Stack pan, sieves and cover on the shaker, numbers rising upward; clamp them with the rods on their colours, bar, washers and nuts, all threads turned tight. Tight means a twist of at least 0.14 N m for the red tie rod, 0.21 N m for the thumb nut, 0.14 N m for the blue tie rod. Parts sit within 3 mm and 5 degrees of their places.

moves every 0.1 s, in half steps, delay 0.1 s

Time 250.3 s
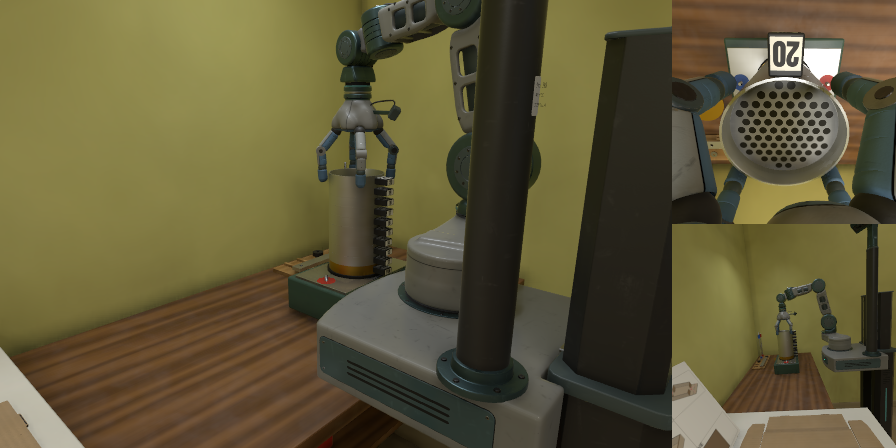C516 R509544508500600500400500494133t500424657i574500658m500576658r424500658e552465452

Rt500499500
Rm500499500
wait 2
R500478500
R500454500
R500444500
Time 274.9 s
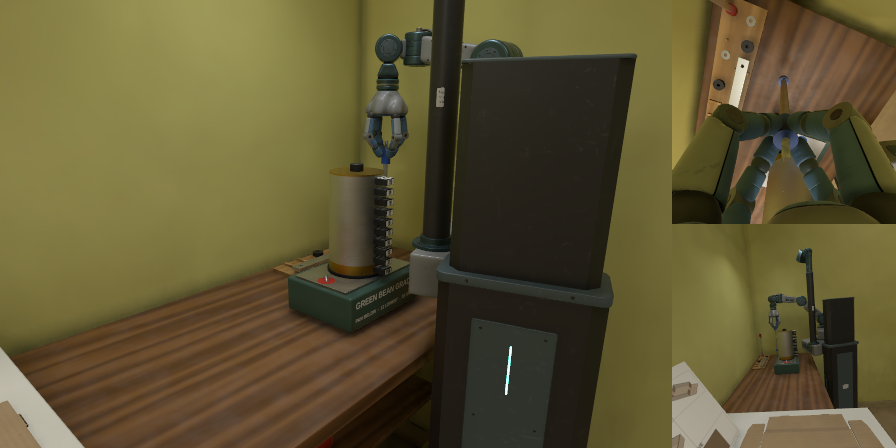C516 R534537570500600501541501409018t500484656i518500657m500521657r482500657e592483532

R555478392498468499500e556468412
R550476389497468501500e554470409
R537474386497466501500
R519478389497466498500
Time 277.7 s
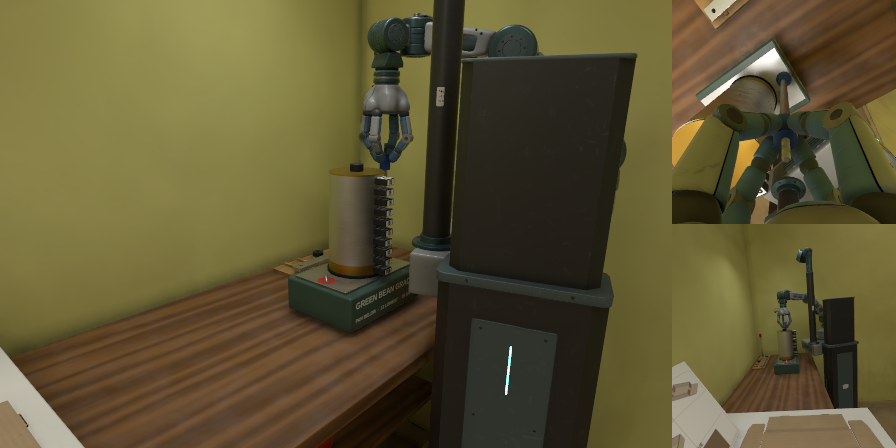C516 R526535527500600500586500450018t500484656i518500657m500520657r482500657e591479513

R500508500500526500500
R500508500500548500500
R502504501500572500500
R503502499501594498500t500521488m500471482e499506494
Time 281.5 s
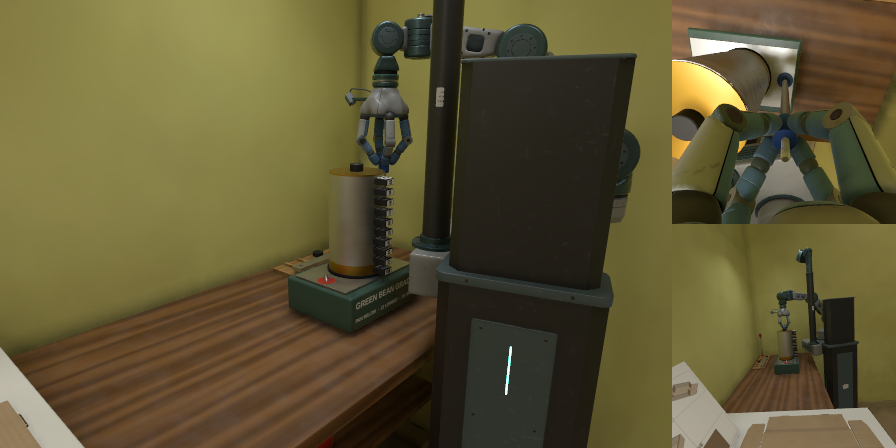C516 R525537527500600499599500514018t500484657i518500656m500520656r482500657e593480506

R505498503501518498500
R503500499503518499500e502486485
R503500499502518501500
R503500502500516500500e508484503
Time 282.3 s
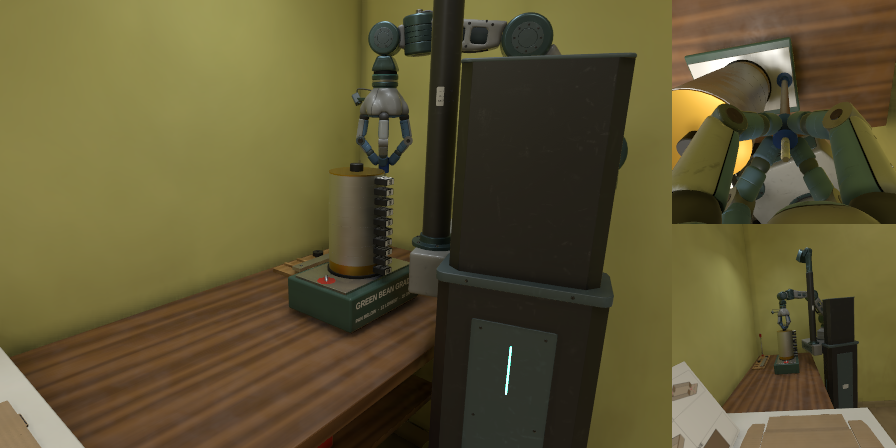C516 R525537527500600500599500488018t500484657i518500656m500520656r482500657e595474507

hold
hold
R503502499500494500500t500516492i477500487m500477487r523500487e504492505
R504502498500486500500t500505497i492500496m500492496r508500496e506486509
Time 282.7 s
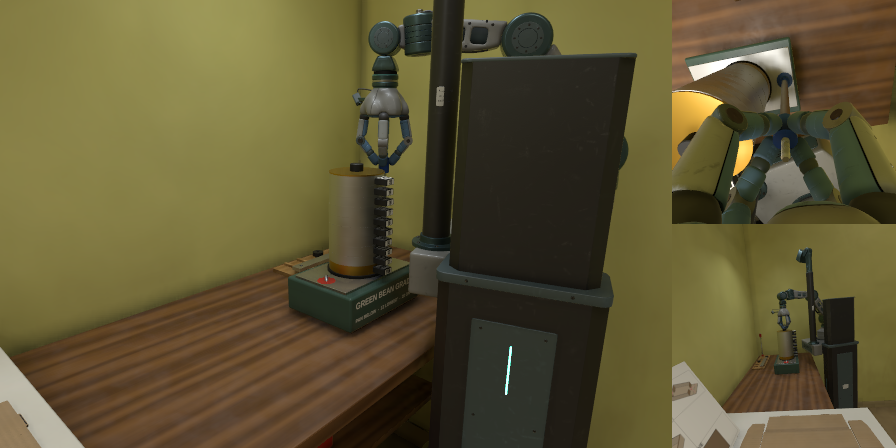C516 R525537527500600500599500487018t500484657i518500656m500520656r482500657e595475506

R503500499500460500500t500499500i501500500m500501500r499500500e507480514
R503500499500432500500t500497500i503500500m500503500r497500500e506476520
R503500499500408500500t500496500i504500500m500504500r496500500
R503500499500394500500e504482517
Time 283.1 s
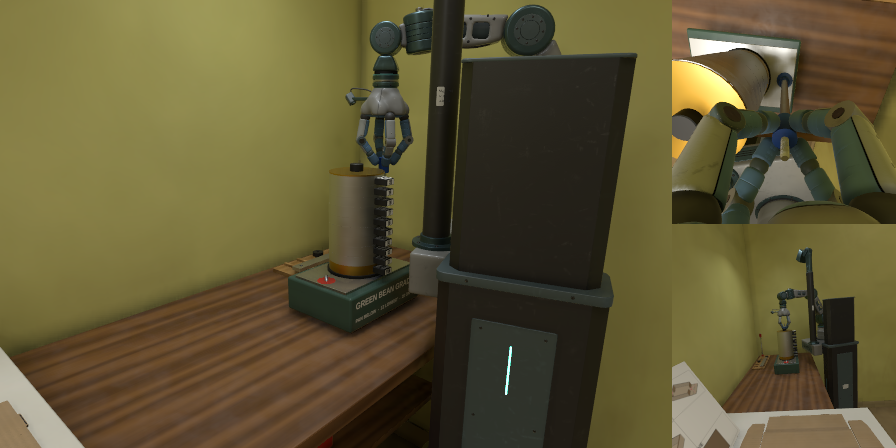C516 R526537527500600500597500523024t500480657i521500657m500523657r479500657e596471510

R501500498500390500500i501500500m500501500
R500500500500390500500m500498500
R500498500500390500500t500498500i501500500m500499500
R500498500500390500500
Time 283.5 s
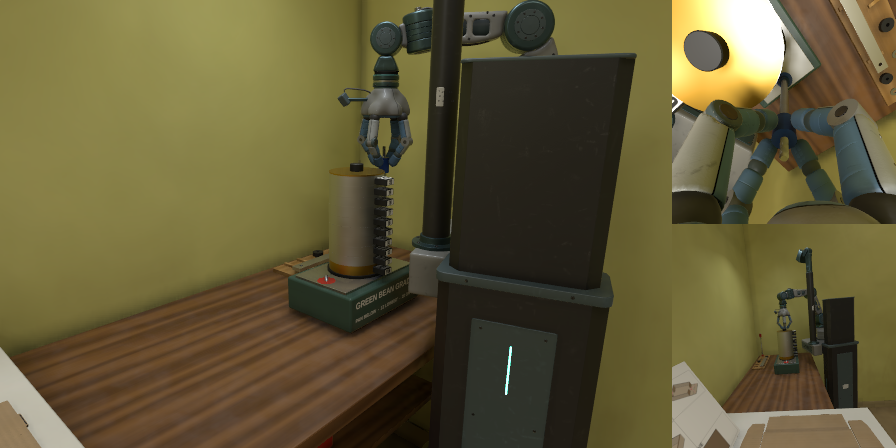C516 R526537526500600500550500587027t500478657i523500657m500524657r477500657e597468512

R500500500500390500500t500498500r499500500
R500500500500392500500t500498500i501500500m500501500
R500498500502392501500m500501501
R500498500502390501500
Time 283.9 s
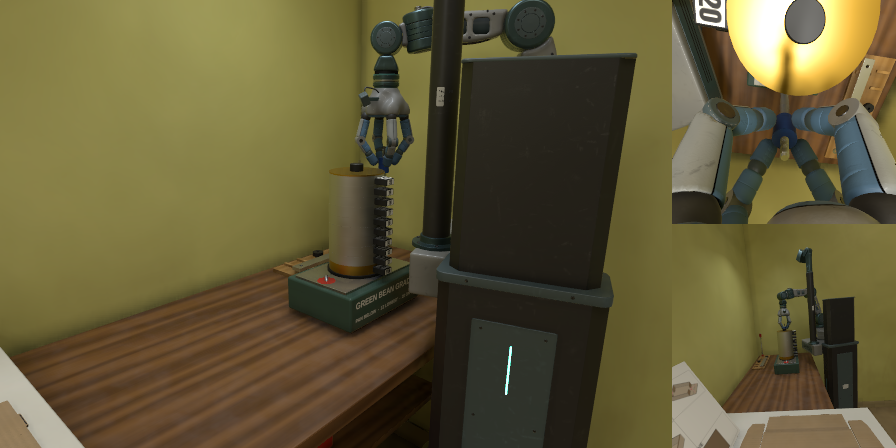C516 R526537527500600500471500596030t500476657i524500657m500524657r476500657e597467513

R500500500501390498500
R500498500501390498500r499500500
R500498500500390500500i501500501
R500500500500390500500t500500501
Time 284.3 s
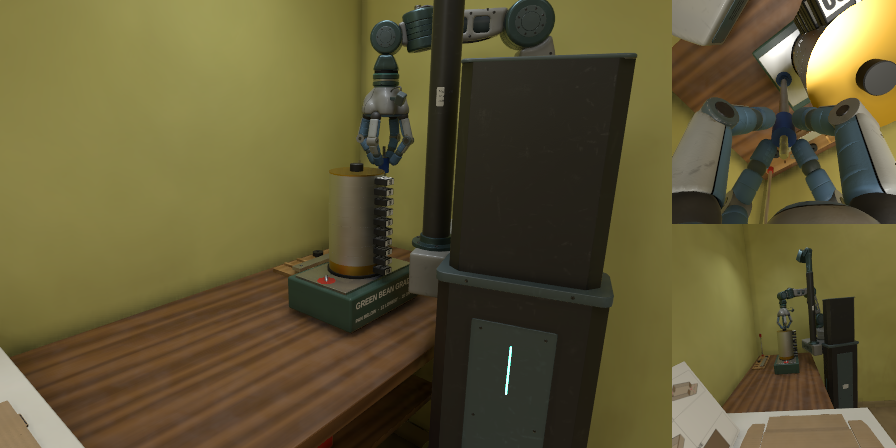C516 R526537527500600500410500543031t500475657i524500657m500525658r475500657e597466514

R500500500500392500500
R500500500500392500500
R500498500500390500500
R501498498501390498500
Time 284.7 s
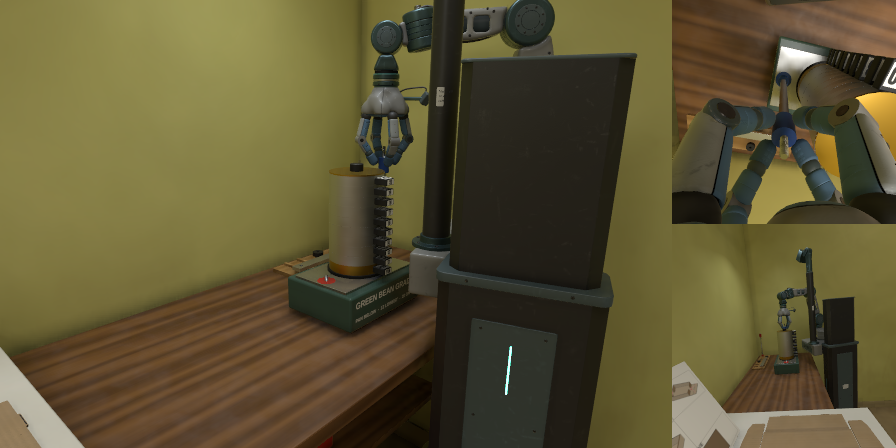C516 R526537527500600500407499464031t500475658i525500658m500525658r475500657e597465514

R501500498501390498500
R500500500500390500500
R500498500500390500500
R500498500502390501500
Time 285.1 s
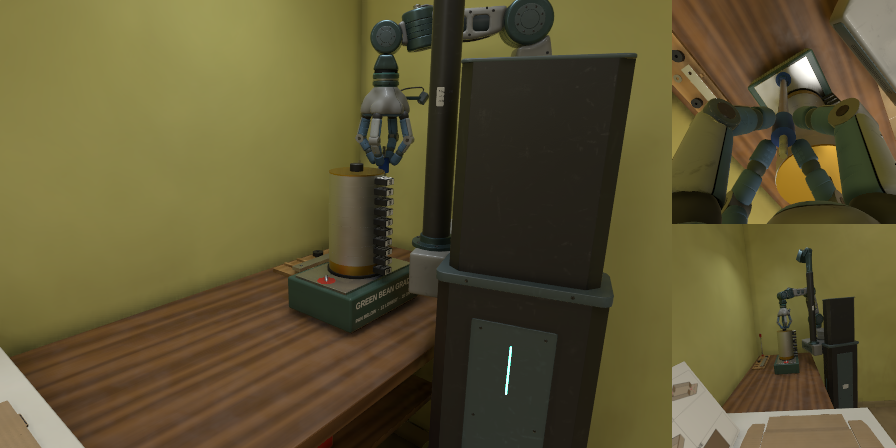C516 R526536527500600500463500407031t500475658i525500658m500525658r475500657e597465515

R500500500500390500500
R500500500500400500500
R500500500500436500500
hold
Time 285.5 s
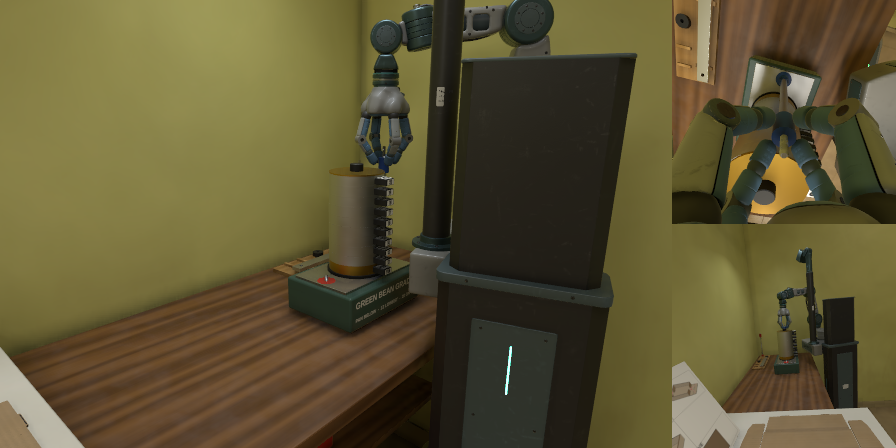C516 R526536527500600500536500407031t500475658i525500658m500525658r475500657e597464515

hold
hold
R500498500500504500500t500506500i494500500m500495500r504500501
R500498500500510500500
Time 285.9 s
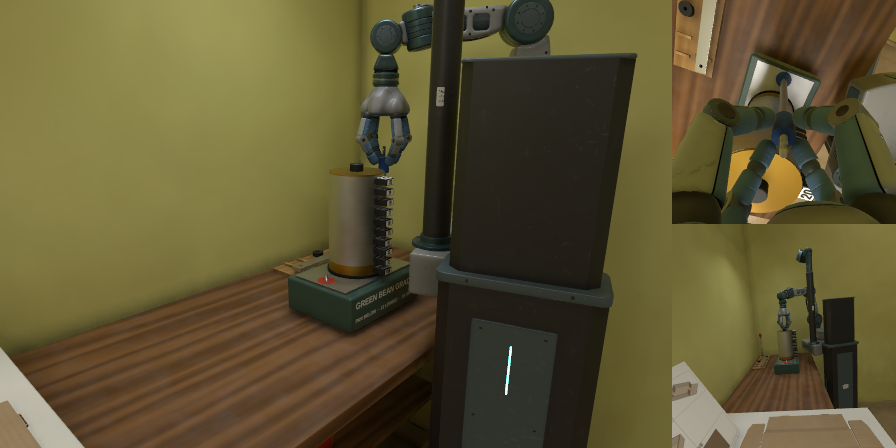C516 R526536527500600500540500408031t500475658i525500658m500525658r475500657e597464515

R500500500500524500500t500506500i494500500m500495500r505500501
R500500500500540500500t500501500i494500500m500494500r506500500e502506494
R501500498500572500500i499500499m500499499r506500499
R501502498500602500500t500506498i493500497m500493497r507500497
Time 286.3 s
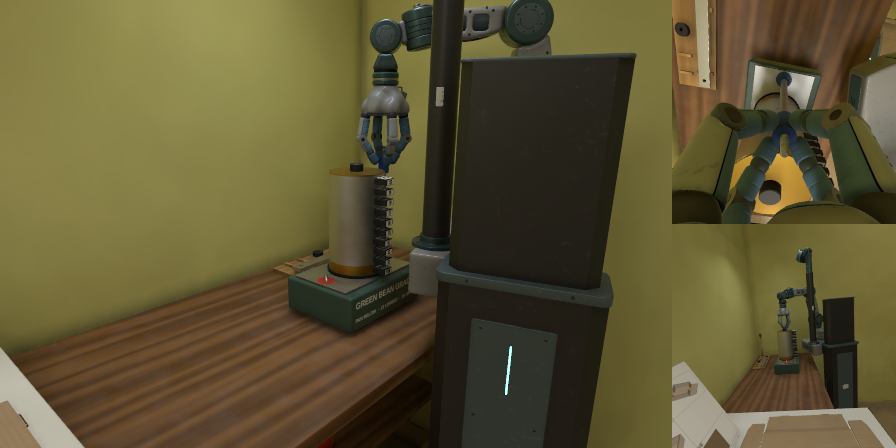C516 R526536527500600500517500401022t500479659i520500659m500520659r480500659e597465515

R499502502500614500500t500515493i481500490m500482491r519500490
R500500500500616500500t500522488i470500482m500472483r529500482
R500500500500618500500t500524486i467500479m500469480r532500479
R500500500500618500500
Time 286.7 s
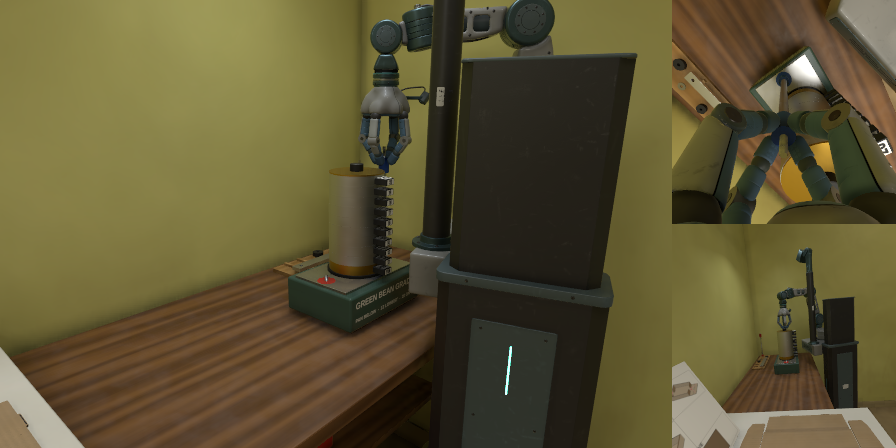C516 R526536527500600500438500422018t500481658i518500658m500518657r481500658e597465514

R500498500500618500500
R500498500500618500500t500522487
R500498500500618500500
R501498498500618500500
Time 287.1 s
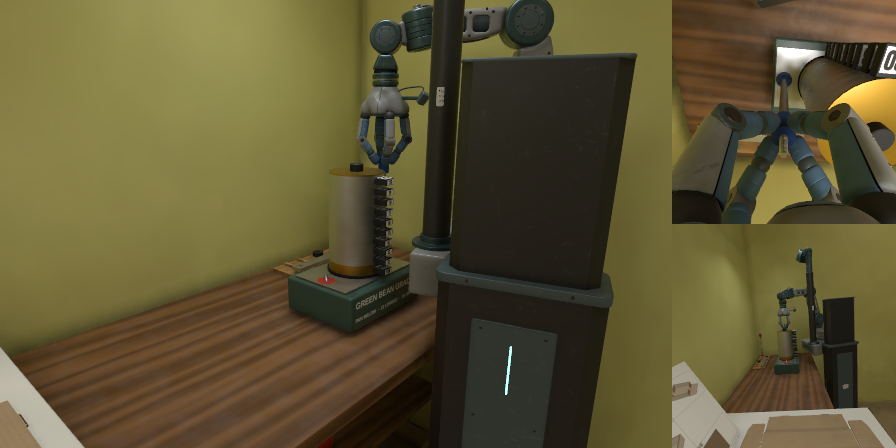C516 R526537527500600500400500498018t500481658i518500658m500518657r482500658e596465514

R501498498500618500500e503508492
R500498500500616500500
R501498498500616500500
R500498500500618500500
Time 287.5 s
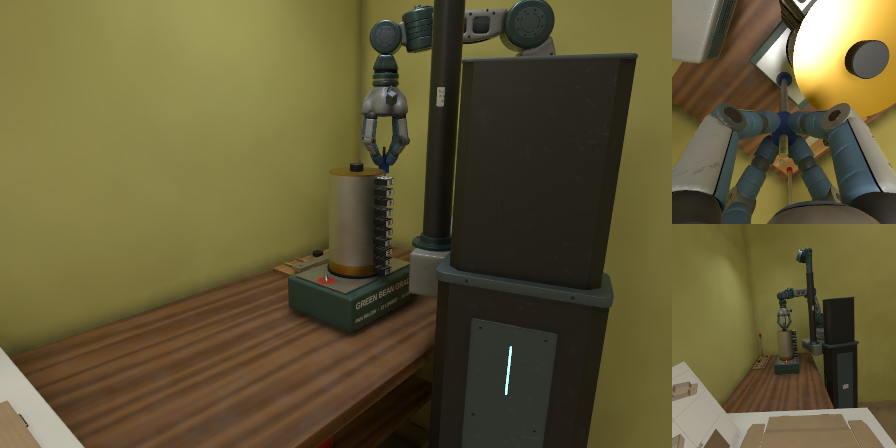C516 R526537527500600500434500576018t500481657i518500658m500518657r481500658e596467513

R501498498500618500500
R501498498500618500500
R501498498500618500500
R501498498502618501500
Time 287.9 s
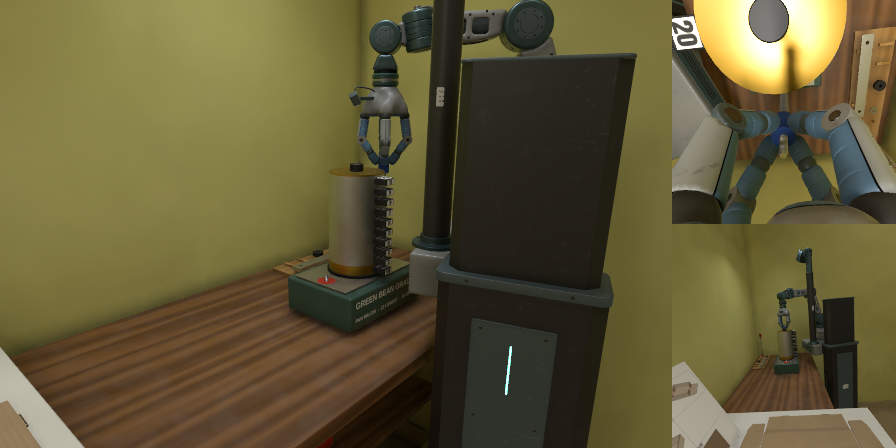C516 R526537527501600500517500599018t500481657i518500658m500518657r482500658e596467513

R501498498502616501500
R500498500500616500500
R500498500499618502500e500510493
R501498498499610502500
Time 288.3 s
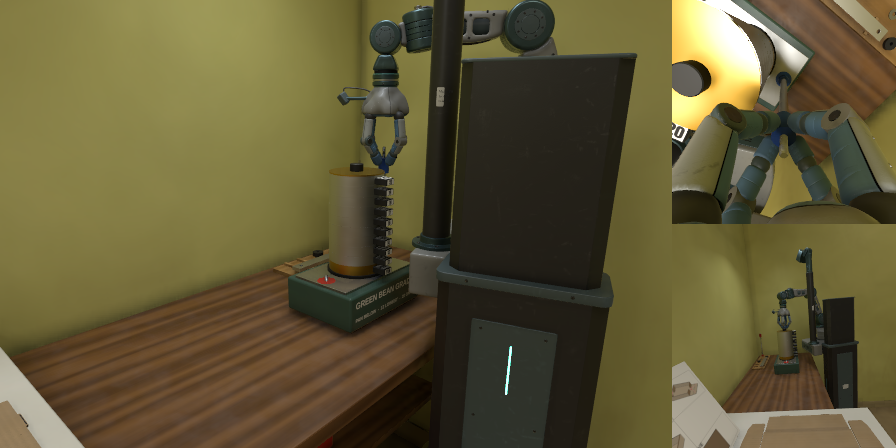C516 R526537527500600500586500551018t500482657i518500658m500518657r482500658e596468512

R501498498500570500500i468499479r532499479
Ri468499479m500470481r532499479
R500498500500504500500t500520489i471499482m500473484r529499482
Rt500516492i477498487m500479488r523498487
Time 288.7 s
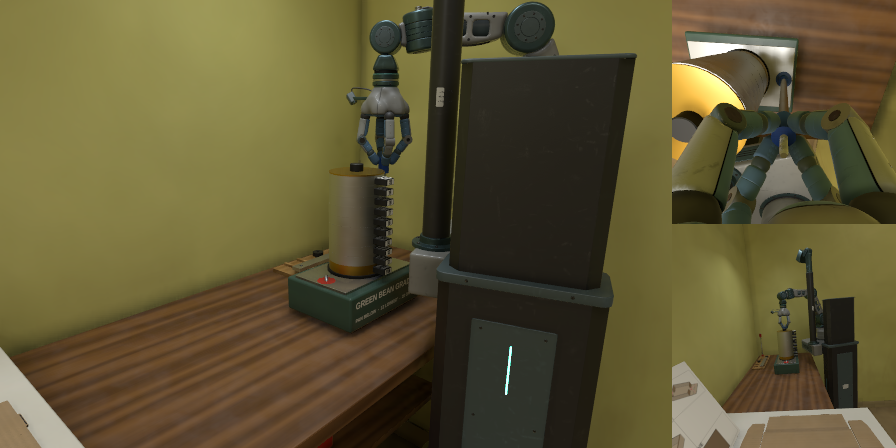C516 R526537527500600500599500511018t500481657i518500658m500518657r482500657e596469511

Ri477498486r523498486
Ri477498486r523498486
Ri477498486r523498486
Rt500517491i477498487r523498486
Ri477498487r523498486
R501496498i477498487r523498486
Ri477498487r523498486
Ri477498487r523498486
Ri477498487r523498487
R500496500500498500500t500509496i488499494m500489495r512499494
R498496499500494500500t500501500i499500500m500500499r500500499
R498498499500474500500t500498500i502500500m500502500r498500500
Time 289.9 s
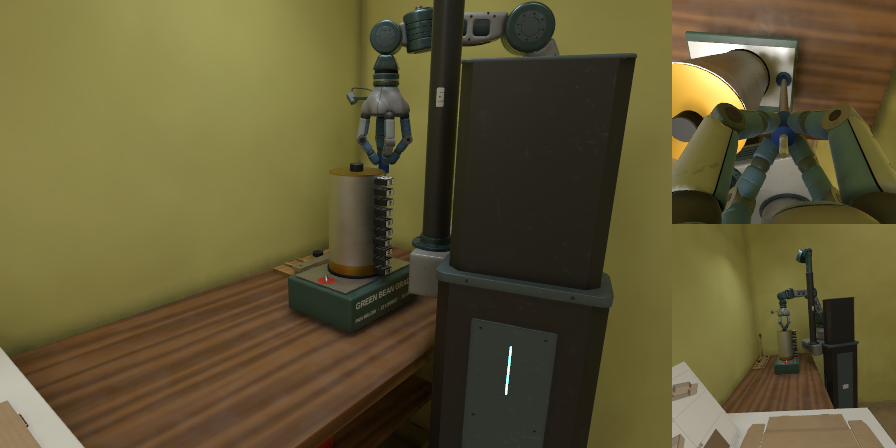C516 R526537527500600500599500511019t500481658i519500658m500518657r481500657e596469511

R501498498500446500500t500496500i504500500m500504500r496500500
R501498498500418500500t500494499i505500499m500505500r495500500
R500500500500396500500i505500499m500505500
R500502500500386500500t500498500i503500500m500502500r498500500
